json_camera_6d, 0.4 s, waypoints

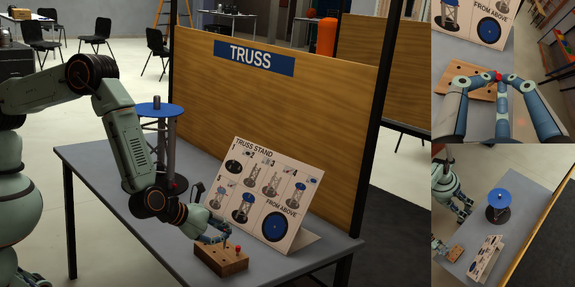R 26 241 1237, 75 39 53, 41 34 -84, 6, tips 0 -22 146, 5 2 148, -5 1 147. Base. Camera 1484, 6 -94 -33
{"arm": {"position": [0.026, 0.241, 1.237], "rotation": [0.510, -0.854, -0.099, 0.413, 0.345, -0.843], "gripper": 0.006, "thumb": [0.000, -0.022, 0.146], "index": [0.005, 0.002, 0.148], "middle": [-0.005, 0.001, 0.147]}, "base": [0.000, 0.000, 0.000]}

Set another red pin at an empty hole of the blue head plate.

{"arm": {"position": [0.014, 0.174, 1.323], "rotation": [0.706, -0.655, -0.267, 0.386, 0.673, -0.630], "gripper": 0.015, "thumb": [0.000, -0.009, 0.140], "index": [-0.017, -0.009, 0.132], "middle": [0.016, -0.010, 0.132]}, "base": [0.000, 0.000, 0.000]}
